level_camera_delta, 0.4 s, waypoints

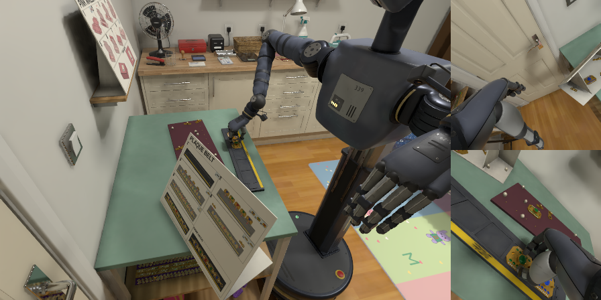R 74 687 938, 0 100 0, -93 0 -36, 14, tips 15 27 124, 15 67 125, 6 45 62, -10 42 56, -22 42 50. L 257 292 242, 0 100 0, 93 0 37, 96, tips 15 12 123, 21 -106 124, 4 -106 125, -13 -107 122, -28 -104 102. Base. Camera 718, 2 62 78, 100 -3 0

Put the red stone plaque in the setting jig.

R500465461500491500501t500500500i500501500m500498509r500499508l500499504 B500500500
